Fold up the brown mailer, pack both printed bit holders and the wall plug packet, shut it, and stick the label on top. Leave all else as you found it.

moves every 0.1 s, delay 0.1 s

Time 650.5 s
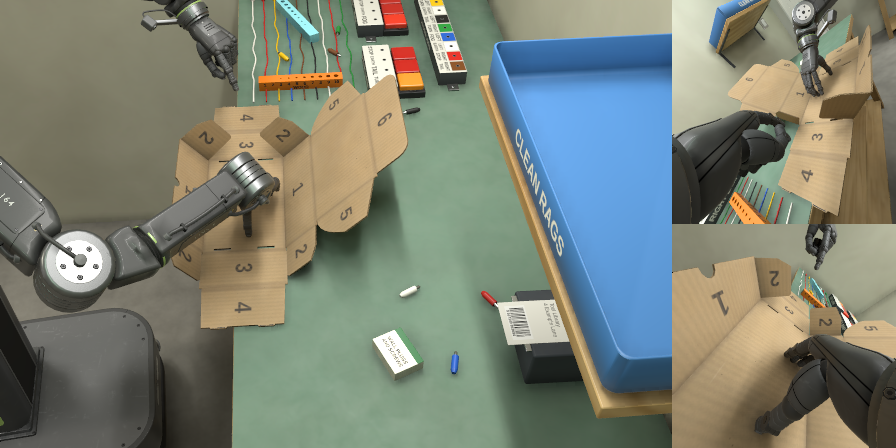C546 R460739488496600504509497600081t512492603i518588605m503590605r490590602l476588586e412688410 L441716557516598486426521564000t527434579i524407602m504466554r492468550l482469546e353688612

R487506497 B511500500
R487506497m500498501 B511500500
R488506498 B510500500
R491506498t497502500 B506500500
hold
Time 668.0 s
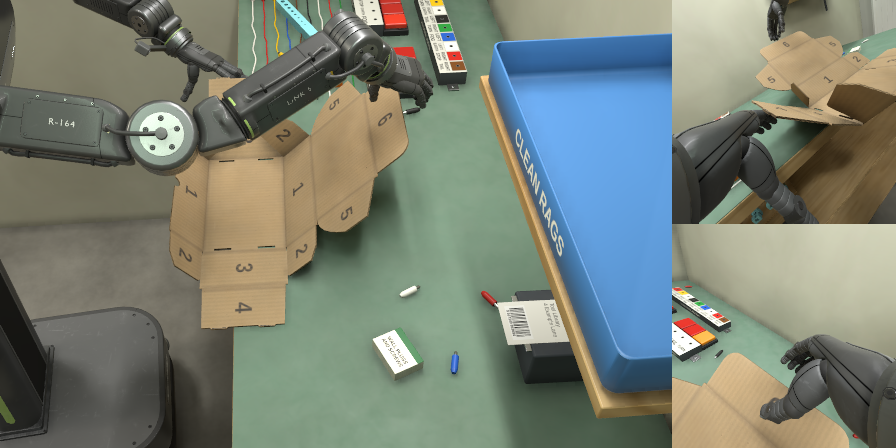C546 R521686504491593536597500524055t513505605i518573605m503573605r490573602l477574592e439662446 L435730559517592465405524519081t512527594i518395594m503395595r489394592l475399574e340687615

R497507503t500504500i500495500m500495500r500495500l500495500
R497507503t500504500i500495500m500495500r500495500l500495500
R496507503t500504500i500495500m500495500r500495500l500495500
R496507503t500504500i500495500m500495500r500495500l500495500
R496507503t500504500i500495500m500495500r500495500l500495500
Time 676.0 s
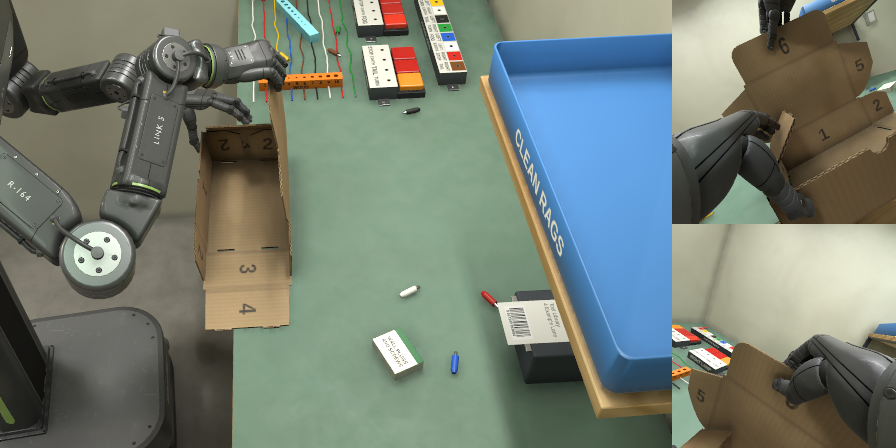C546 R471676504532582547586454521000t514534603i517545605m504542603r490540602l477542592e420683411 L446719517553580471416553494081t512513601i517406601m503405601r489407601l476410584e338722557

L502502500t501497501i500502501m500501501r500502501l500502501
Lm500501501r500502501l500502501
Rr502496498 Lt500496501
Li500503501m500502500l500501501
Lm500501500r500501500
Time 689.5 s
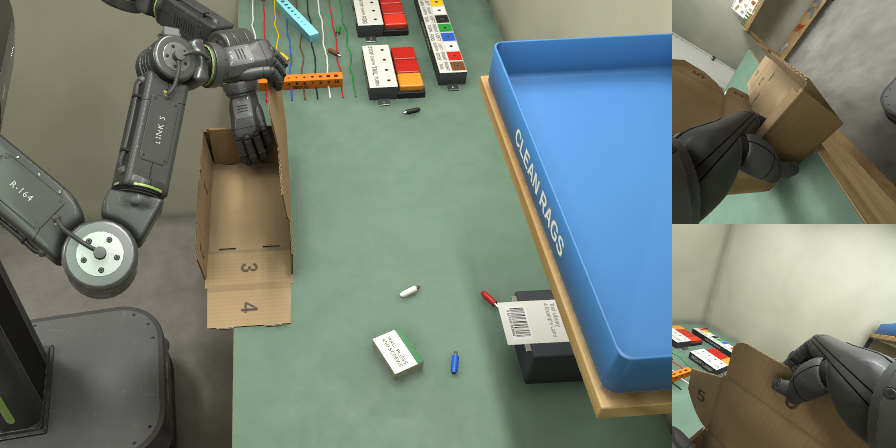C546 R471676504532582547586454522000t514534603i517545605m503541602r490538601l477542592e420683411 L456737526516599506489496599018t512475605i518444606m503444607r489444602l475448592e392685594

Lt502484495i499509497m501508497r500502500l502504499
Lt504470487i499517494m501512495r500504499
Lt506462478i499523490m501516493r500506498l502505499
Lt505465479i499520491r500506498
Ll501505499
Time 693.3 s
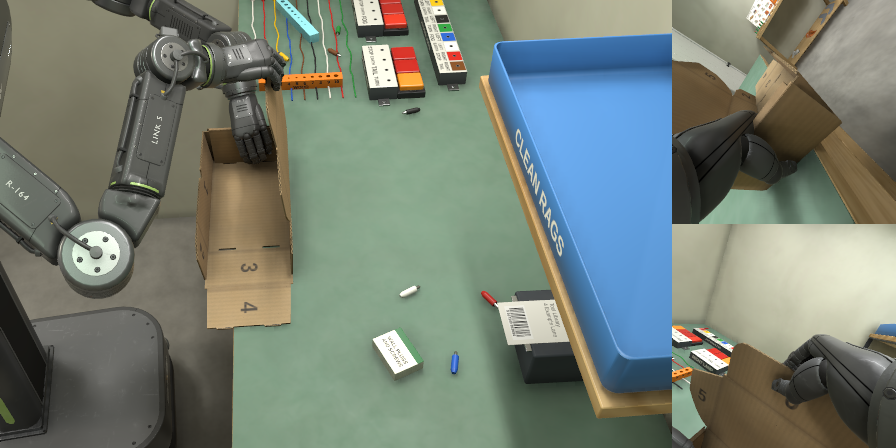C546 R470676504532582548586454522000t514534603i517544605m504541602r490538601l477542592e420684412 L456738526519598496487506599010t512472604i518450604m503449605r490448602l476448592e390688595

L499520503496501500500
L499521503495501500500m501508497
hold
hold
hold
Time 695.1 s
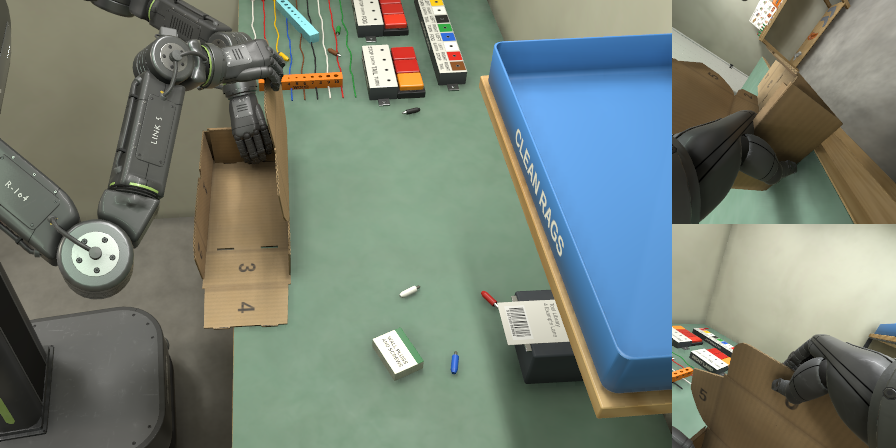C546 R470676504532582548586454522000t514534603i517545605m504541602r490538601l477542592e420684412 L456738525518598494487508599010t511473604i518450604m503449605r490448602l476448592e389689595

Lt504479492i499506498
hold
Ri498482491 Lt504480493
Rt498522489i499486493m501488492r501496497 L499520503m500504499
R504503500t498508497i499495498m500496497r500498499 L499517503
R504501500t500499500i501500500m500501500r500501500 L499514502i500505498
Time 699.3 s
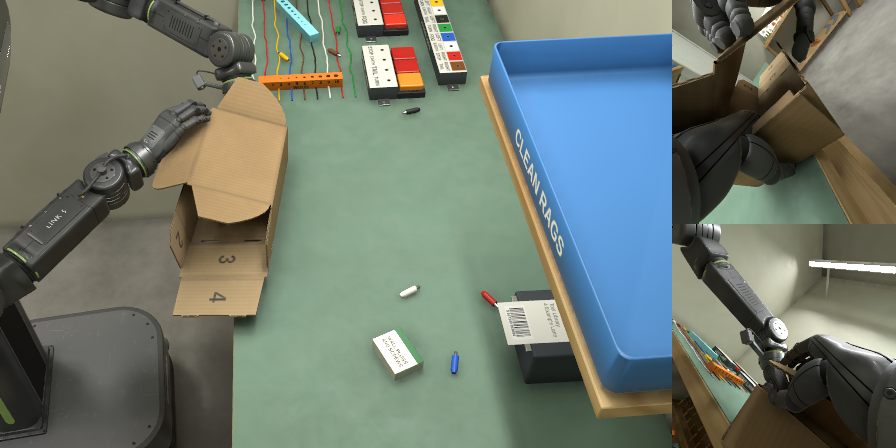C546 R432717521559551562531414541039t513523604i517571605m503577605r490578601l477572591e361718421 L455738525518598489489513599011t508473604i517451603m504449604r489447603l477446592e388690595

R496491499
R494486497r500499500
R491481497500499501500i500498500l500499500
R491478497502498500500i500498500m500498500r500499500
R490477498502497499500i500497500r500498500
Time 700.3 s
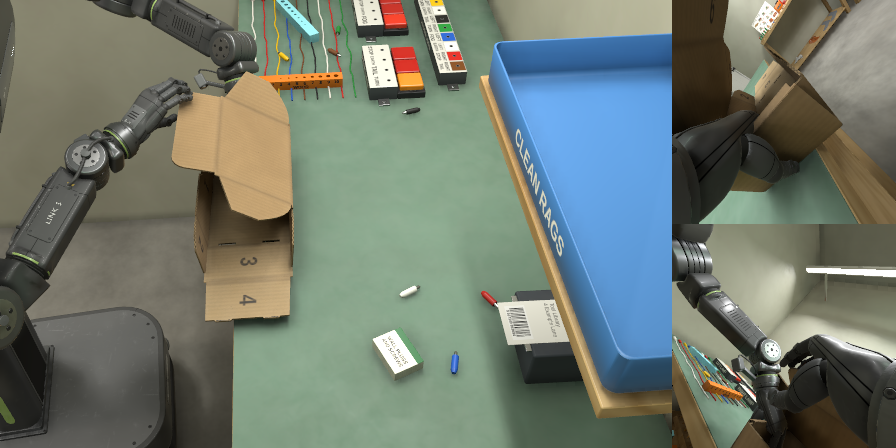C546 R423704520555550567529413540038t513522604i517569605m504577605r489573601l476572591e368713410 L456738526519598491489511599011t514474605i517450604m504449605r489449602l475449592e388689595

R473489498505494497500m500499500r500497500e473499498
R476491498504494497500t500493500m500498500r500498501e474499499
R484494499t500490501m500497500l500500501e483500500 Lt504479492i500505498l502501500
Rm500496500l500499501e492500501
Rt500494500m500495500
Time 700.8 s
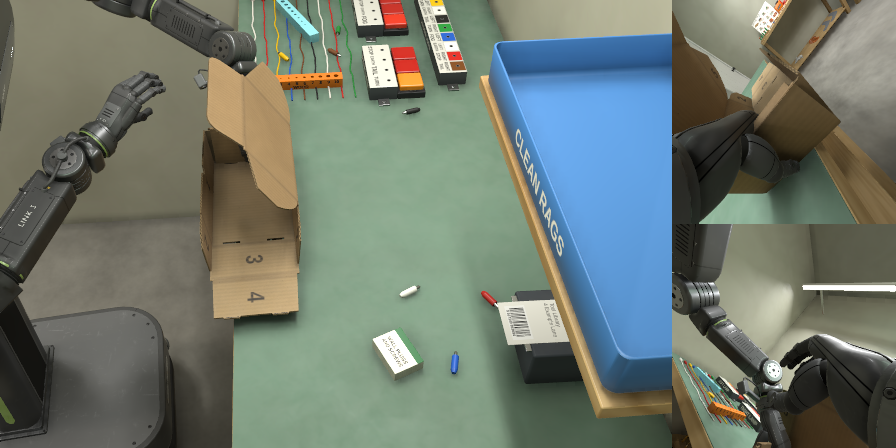C546 R414700519551544574523410538044t513515604i517569605m504574605r490569602l476572591e360712409 L456738526518598491489511599011t514473605i517450604m503449605r489449602l476450592e389689595

Rt500497500m500495500
Ri501499500 Lt503480492
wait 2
Lt502480492
R500500500
hold
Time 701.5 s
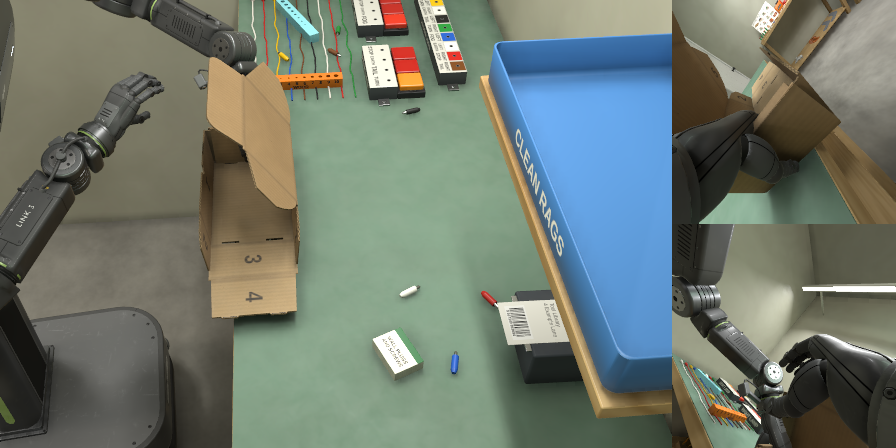C546 R414700519551544574523410538045t513511604i518568605m504569605r490569602l476571592e360713409 L456738526518598491489511599011t514473605i517450604m503449605r489449602l477450592e388689595

hold
hold
R511502492495503509500 L499500499t501483494
R522506484488506518500 Lt500493498i500502500m500501500r500501500
R532512476482509525500 L500500499t500501500i500499500m500499500r500499500l500499500
R534516473480509527500 L501499499t500501500
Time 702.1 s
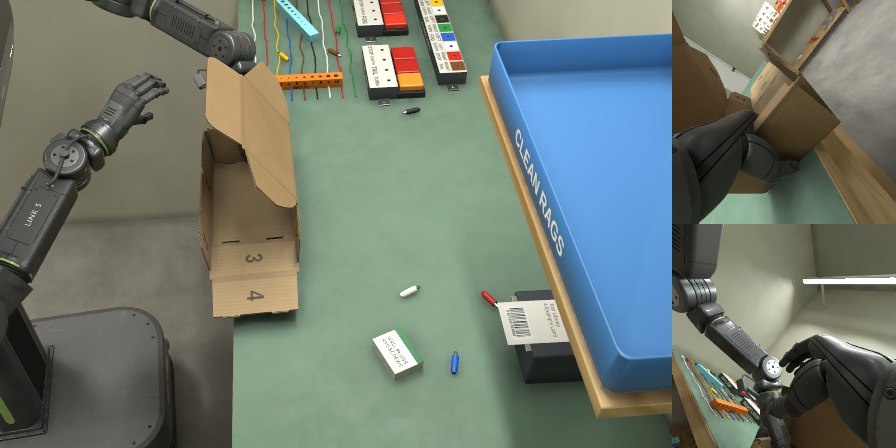C546 R419701517548555569535417542045t513511604i518568605m504568605r490569602l476571592e378707403 L456738525518598491488511599012t513474605i517450604m503449605r489449602l477450592e389689595

R531517473481510528500 L500498501502499500500t500501500i500497500m500498500r500498500l500497500
R529516473483512528500 L499498502505499500500t500500499i500498500m500498500r500497500l500497500
R525517472487515528500 L498498503507499500500t500501499i500497500m500496500r500496500l500496500
R522518470491518527500 L498498502508499500500t500500499i500497500
R519521469494521526500 L498498502508499501500m500498499
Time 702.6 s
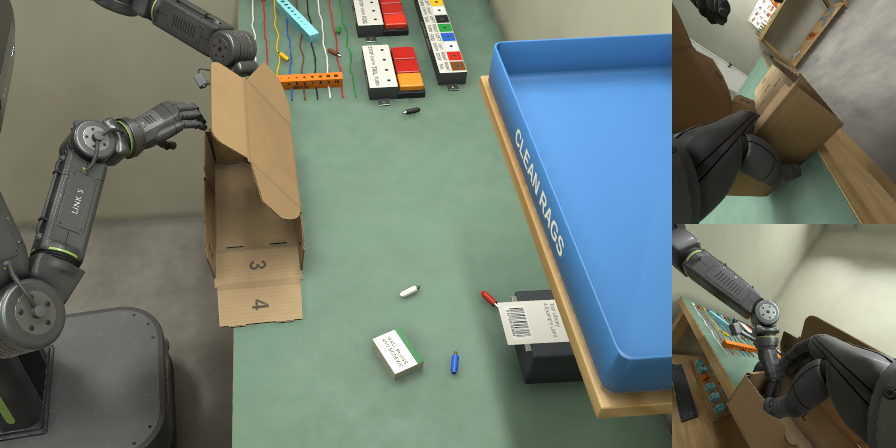C546 R432710504528585544571451550045t513511604i518568605m504568605r490569602l476571592e394698399 L457738526518598497487505599022t513479605i518445605m503445605r489445602l477446592e390687595

R517523471496521524500e506495498 L498498501508499501500
R513526482497516517500 Lt501499500m500501500
R508527494498509510500 Li500501499
R503520502 Lt500495499i500501500m501500500r500503500l500500499
Lt499490498i500503500m501501500
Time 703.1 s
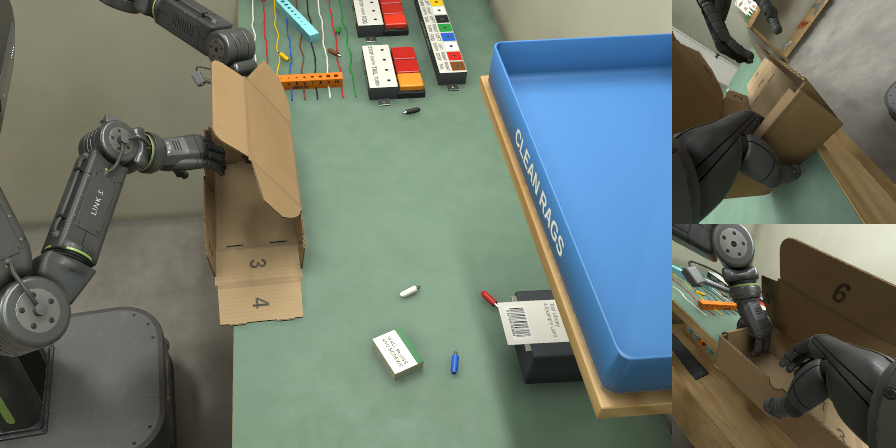C546 R438721496512593534591476533045t513511604i518568605m504568605r490569602l476571592e394698400 L456737527517598505486497599023t514479604i518443604m503443605r489444602l476445592e391686595

R499503501 Lt500487497i500505500m501502499
Lt500490497i500505499r500503499
Lt500495499l500502500
Lt500499500i500502499m500501500
Lt499501501i500501500r501501500
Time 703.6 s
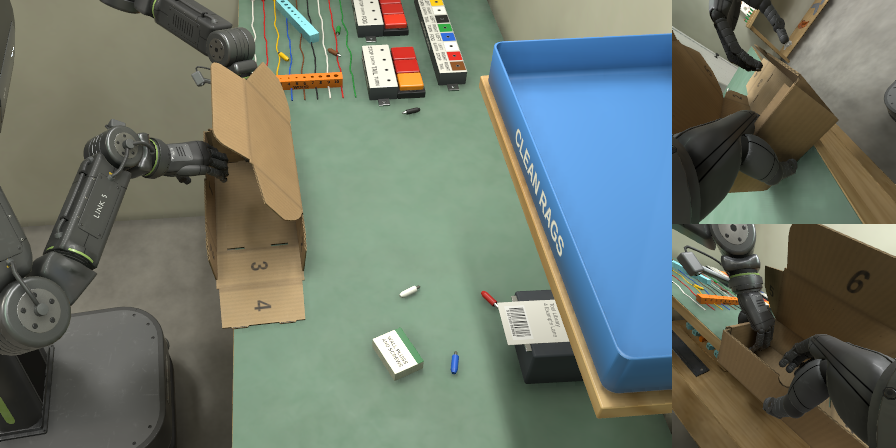C546 R438722496512593534591476533045t513511604i518568605m504568605r490569602l476571592e394698400 L456737527517598505486497599013t513471603i518446604m504445604r489447602l476446591e391686595

Lt499501501i500499501m500500501
L498499501t500501500
Ll501501500
Lt500499500i500502500m500501500l501502500
Lt500499500
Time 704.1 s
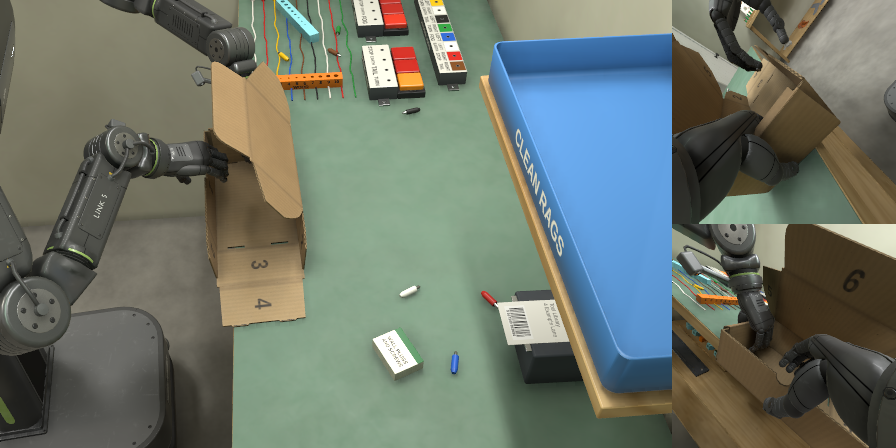C546 R438722496512593534591476533045t513511604i518568605m504568605r490569602l476571592e394698400 L456737527517598505486497599017t513475604i518445606m504445605r490446602l477448591e391686595

Ll500501500
Li500500499
R500500501t500505500i500495500m500495500r500495500l501495500 Lt501490497i500505498m500503499r500502499
R501502502 L499499501500499500500t502477492i499512496m500506498r500503499
R501504503500499500500i500495500m500495500r500495500l500495500 Lt504466483i499519493m500510496r500505498
R501506503t500504500i500495500m500495500r500495500l500496500 L499499502500498500500t504469482i499519491m500510495
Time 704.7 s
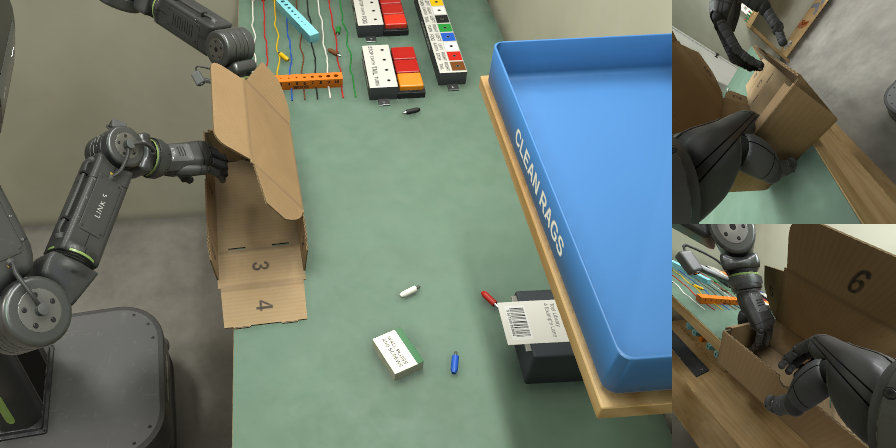C546 R438723497512593534591476534036t513515604i518563605m504564605r490564602l477566592e394699400 L456737527516598506486497599005t513467602i517450604m504449604r490448601l477449591e391686595

R501507503500498500500t500504500i500495500m500495500r500495500l500495500 L498499502t505471482i499519491m500511495r500504499l500502500
R501507503i500495500m500495500r500495500l500495500 L498499502500498500500t505471483
R501506504500498500500t500504500i500495500m500495500r500495500l500495500 L498499502m501509496
R501506504t500504500i500495500m500495500r500495500l500495500 L499499502500498500500t503470482r500503499l500502500
R501505503500498500500t500504500i500495500m500495500r500495500l500495500 L499499502i494517492m501508497
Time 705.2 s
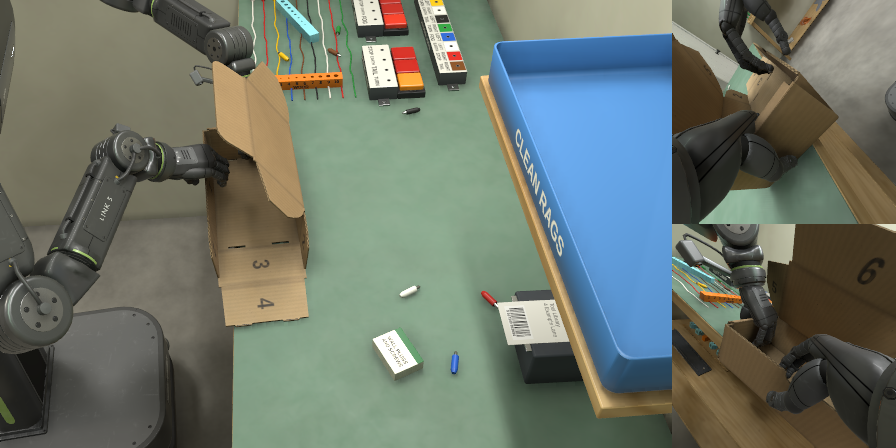C546 R439726498511593534590476536023t513520604i518556605m504556605r490557602l477559592e394700401 L456737528516598506483496599003t516467603i523452604m504451604r490450601l477450592e391686596

Rt500504500i500495500m500495500r500495500l500495500
Rt499504500i500495500m500495500r500495500l500495500
Rt499504500i500495500m499495500r500495500l500495500 Lt502470481i494518491r501504499l501501499
R500499500t500504500i500495500m499495500r500495500l500495500
Rt500505500i500495500m500495500r500495500l500495500
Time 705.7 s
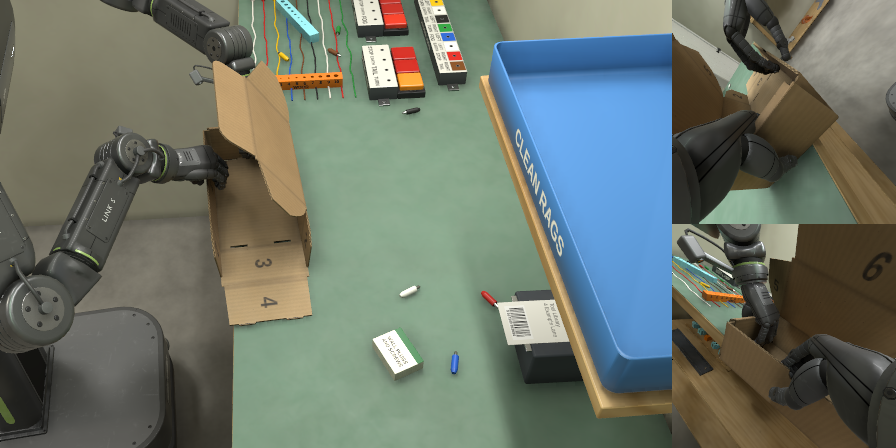C546 R440727498511593534590476537011t512526604i518549606m503549605r490549602l477551592e394700401 L456737528516598507483496598003t515467603i520451604m504450604r490450601l477451591e390686596

R501499501t500505500i500500499m500495500r500495500l500495500
Rt500505500m500495500r500495500l500494500 Lt501471482l502501500
R501499500t500505500i500501500m500496500r500496500
R501499500t500505500i500501500
Rt500505500i500501500m500499499
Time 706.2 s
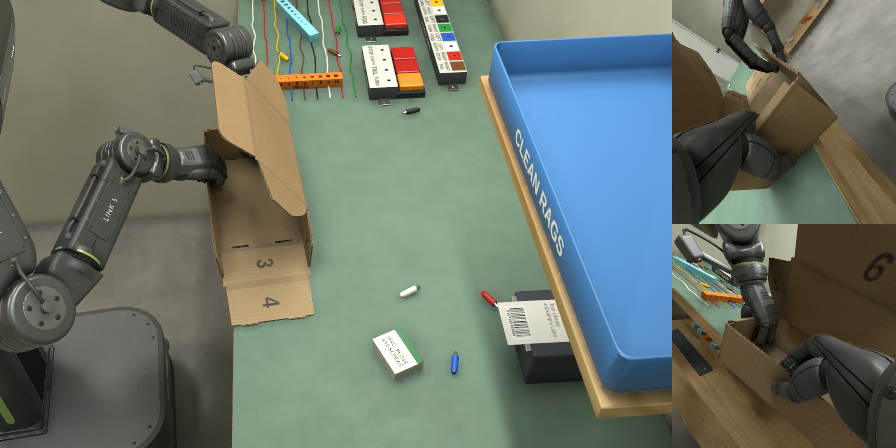C546 R440727499511593534590476537002t513532605i518549605m503543606r489543602l476544592e395699402 L456737528516598507483496598003t515467603i520451604m504450604r490450601l479450591e390686596

Rt501508497i499496498m500497498r500498500l500498500
R500500500t503522489i499489496m501492496r500498500
Rt505533479i499482492m501488494
Rt505535476i499482491m501487492
Rt505534478m500486492r501493497 Lt501471483r500504498l499500500
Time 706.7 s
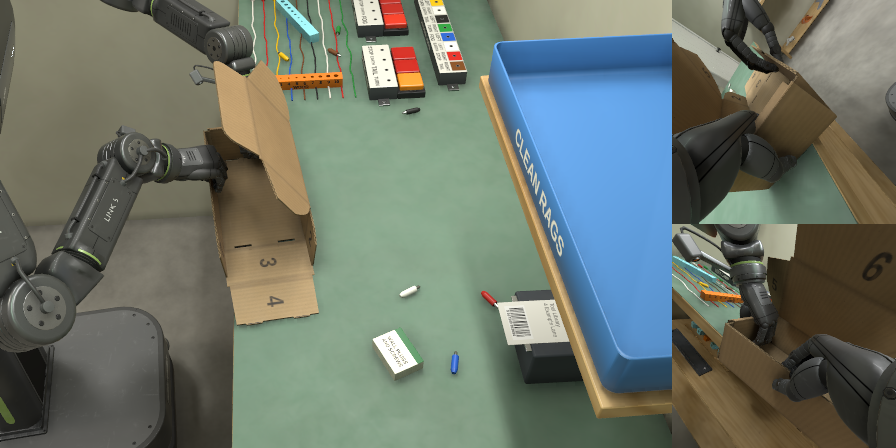C546 R441727499511593534590476537000t514536603i516546604m506544606r489542603l476542592e395699402 L456737528516598507482496598003t515467603i520451604m504451604r490451601l479451591e390686596

R499499501 L498500500t500476487i497515493m500506497
Rt504533478 L498502500498499499500t500479490i497513494m500505498r500503499
Rr501496498 L498503500497498499500t499482492i497512495m500504499r500502499l499500500
L498504501496497499500t499484493i498511496m500503499
L499505501496497499500t499485494i499510496
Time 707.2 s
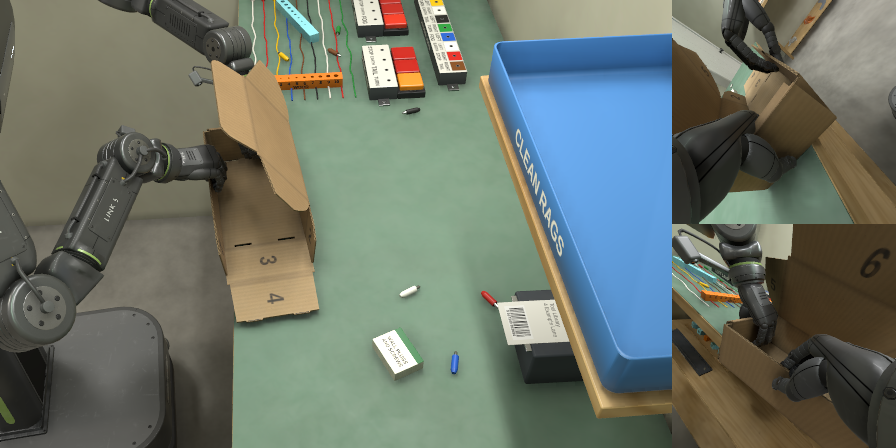C546 R441727499511593534590476537000t514536604i518546604m504543605r489540602l476542592e395699402 L455738528517599504481499598004t513467603i517451604m504450604r490451601l477451591e389687596

L499506501496497499500t500486495i500509497
L499507501497498499500t500487495i501508497m500503499
L499508502497498499500m500502499r500502500
L499509502497498500500t501487495i500507497
Rt503533478r502495497
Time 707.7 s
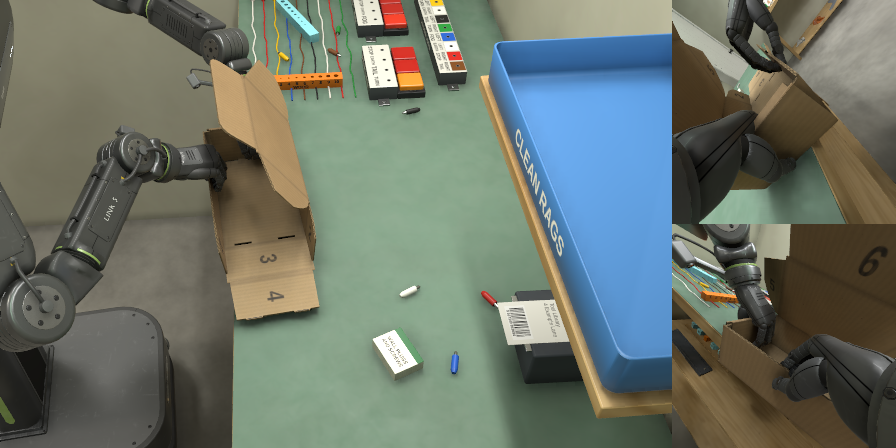C546 R441727499511593534590476537000t514536603i518546604m504543606r489540602l476542592e395699402 L455738528518598500477504597005t512468603i517452604m504450604r490450601l477450592e387688597

Lt502485494i500505498r500501500
hold
Rt502533479r502493497
hold
L499509502
L499511502t503484493
L499512501
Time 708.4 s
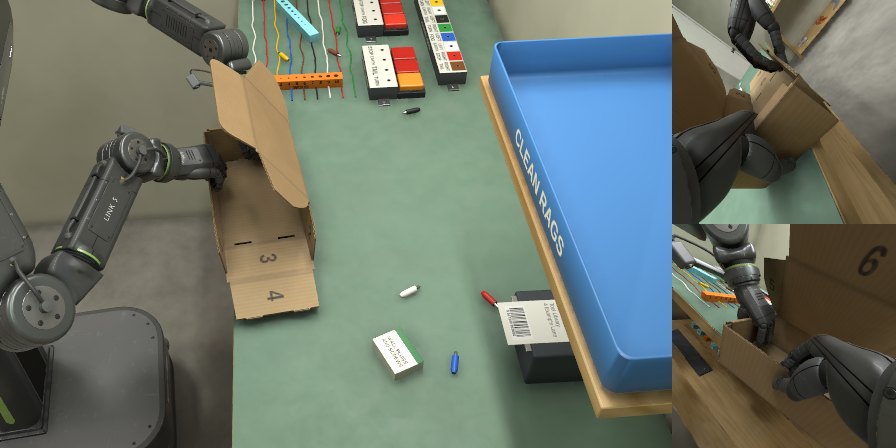C546 R441727499511593534590476537000t514536604i518546604m504543606r491541602l476542592e395700402 L455738528517598500477504597005t512468603i518451604m504450604r489450602l477450592e387688597

L499513501
L499514501
hold
L499513502
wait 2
L499515502t503482493i499506498m499503499r500502499
L499516502t503481492
L499517502i500507498
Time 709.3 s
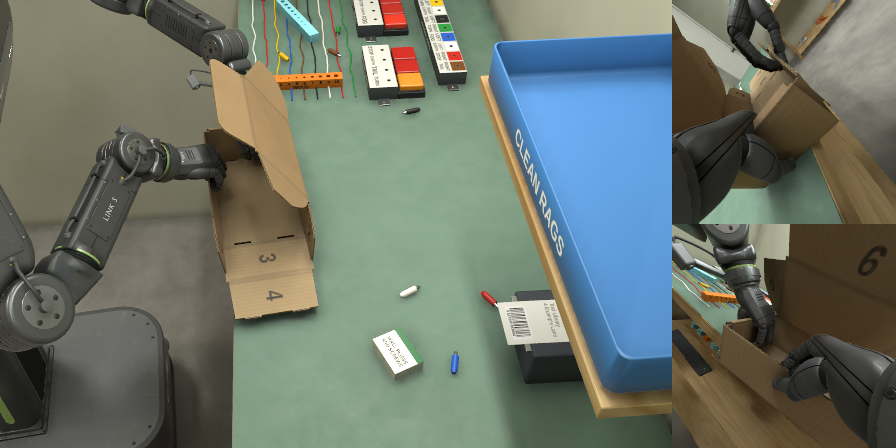C546 R440726499511593534590476537000t514536604i518546604m504543606r491541602l476542592e395700402 L455738528517598500476504597005t512468603i517452603m504451604r489450602l477450592e387688597

L499518502
L499519502
Rt501532480r500493496 L499519502
hold
hold
R501502499t500527484i499486494m501488493 L499518502499501499500t503482493i500505498
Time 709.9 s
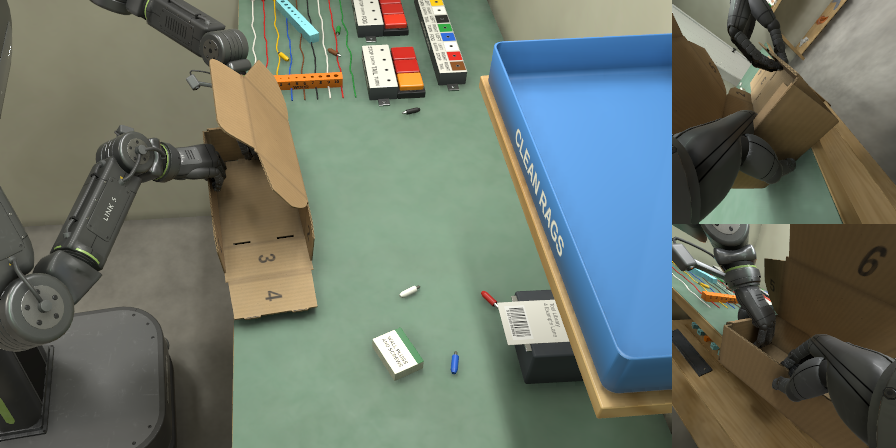C546 R440726499511593534590476537000t514536604i518546604m504543606r489540602l476542592e395700402 L455738528517598499476505597004t512469603i518452603m503451604r489450601l477450592e387688597

R502503499t499524488i499488495r502495497 L499518502498501499500
R502504500t498521489i499489495m501490494 Lt503483493m501502499
R503505500t498519491i498490496m502491495 L499517503497501499500
R503506500t497518492i499491497m503492496r501496498 Lt503484494i499504499r500501500
R503506500t497517492i499492497 L499516503496501499500
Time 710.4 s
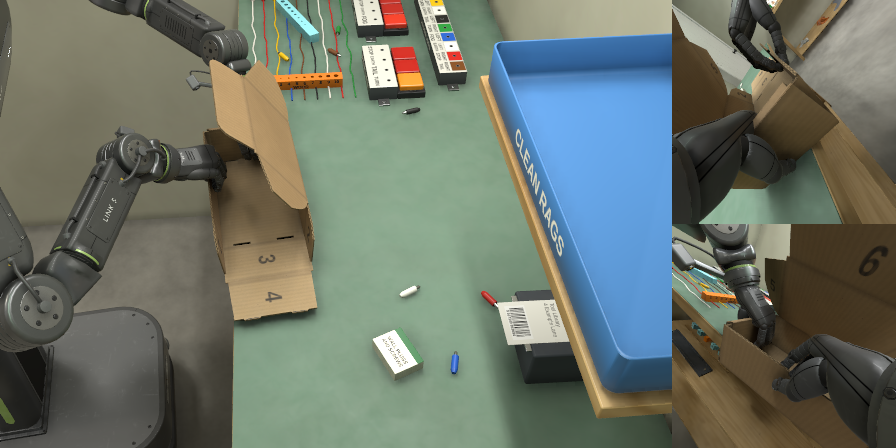C546 R440727499511593535590475537000t514535604i518546604m501542605r490540602l476542592e395700402 L455738528518598498477506597005t512469603i518453603m504451604r489450601l477450592e387688597

R503506500 Lm500501500
Rt496516493i499493497r500497498
hold
Rt496515493
hold
Lt503480492i500505498m500502499r501502500
Rt495515494 L499518504t505471485i500510495m500505497r501503499l500501500
Lt505470484i500511495
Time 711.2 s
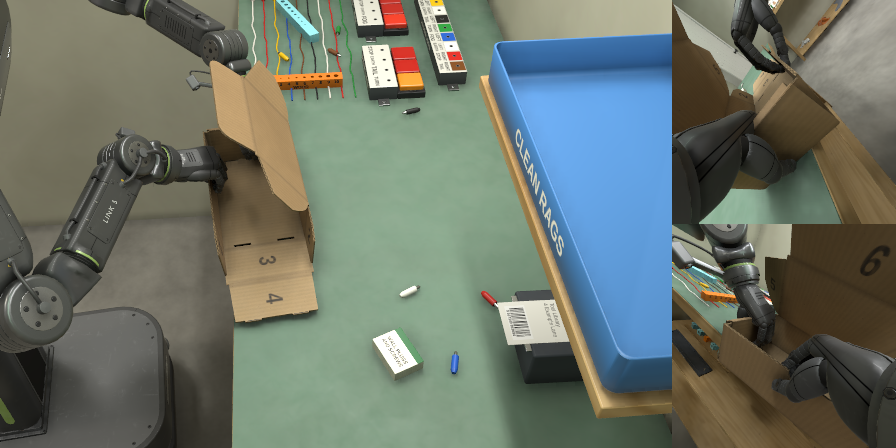C546 R441727499511593535590475537000t514534604i517546604m505543605r489540601l476542592e395700402 L455738528518598498476506597005t512470603i517453603m504451604r490451602l477450592e387688597

L499520504t505469484i500512495m500506498r500503499
Ll500502500
hold
L499520504r500503499
Ll500502499
hold
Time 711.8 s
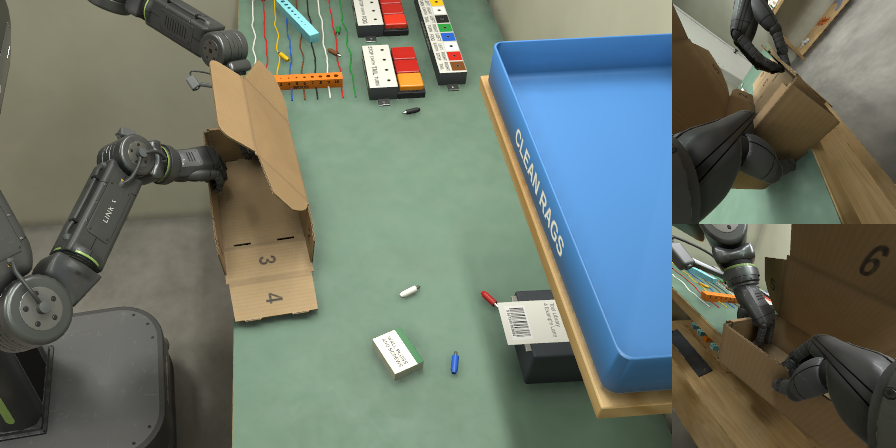C546 R441727499511593535590475537000t514535604i517546604m505543605r489540601l476542592e395700402 L455738528518598498476506597004t512469603i518454603m504452604r489451602l477451591e387689597

hold
L498516503499502499500t505473487i499509496m500504498
R502504500t494514494 L498512503501501500500t504476489i499507497m500503498
L498508502503501500500t504478491i500506498m500502499r500502499l501501500
R500502500 L498504502504501500500t504480492i500506498
L497500501504500500500t503481492i500505498
R499501501500501500500 L498497500504500500500t503483493l500501500
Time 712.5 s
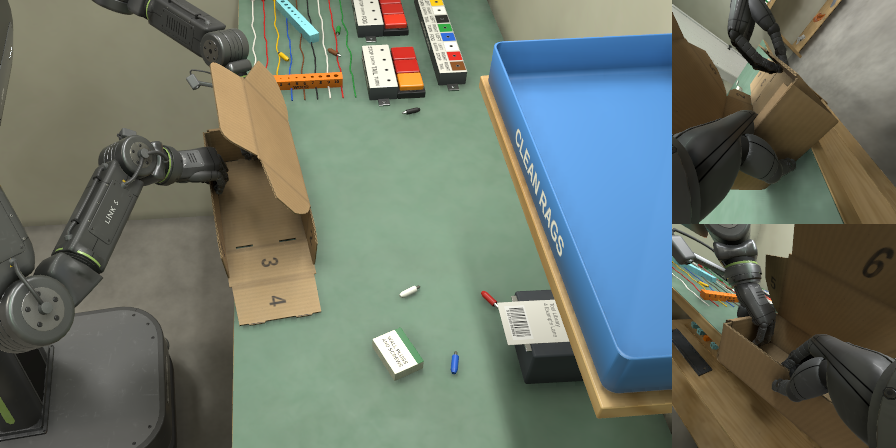C546 R441728498511593535590476537000t513534604i517546604m505543606r489540601l476542592e395700402 L455738528516599504477500597004t512469603i517452604m504451604r489451602l477451592e389687596

R504501502500502500500 L505497501503501500500t503484494m500503499r501502499
R509500503500504500500i501495498r501497499 L513497501502503499500
R515500504500505500500 L519498501500504499500t502485494
R517500504500505500500 L521499501500505499500
R517501505500505500500 L521499501500505500500i500506498r500501500
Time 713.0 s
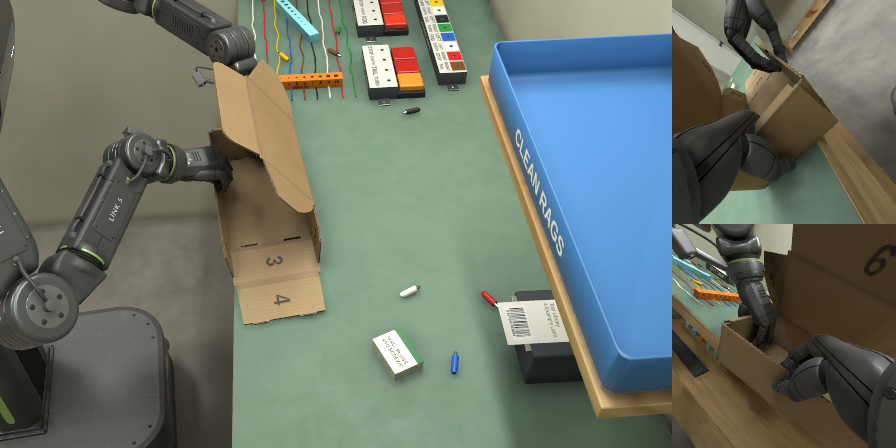C546 R445728499512593534591476533000t513534604i518546604m505543606r490541602l476542592e396701405 L460738529516598507480496598005t512469604i517452604m503451604r490451602l477451592e393686593

R517501505500505500500 L522499501500505500500
R516501505500505500500 L522499501500505500500l500501500
R516501505500505499500e509502511 L520499501500505499500r500502499
R511501503e507501508 L514501501
L507504500
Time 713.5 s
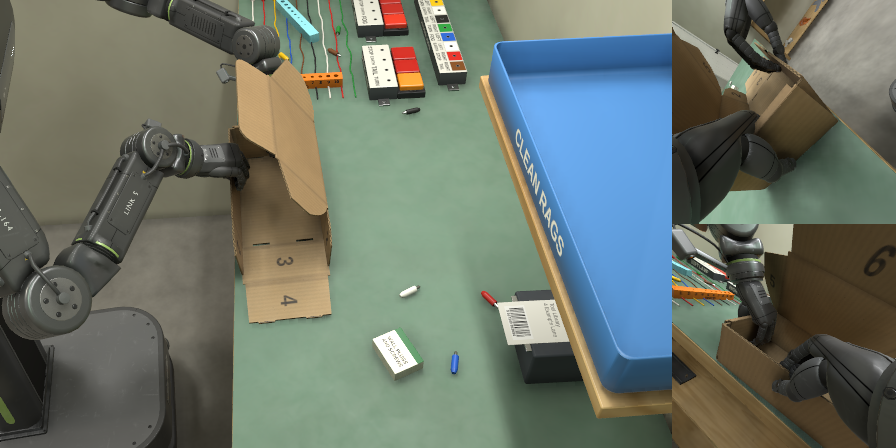C546 R452728502514593533593476527000t513534604i518546604m505543606r490541602l476542592e399702409 L469738530516598506487496599005t512469603i517451604m503451604r490450602l477451592e399685587

Rt496514493i499496498 L501505500
L499506500
R501501501
R502501501
R504501501
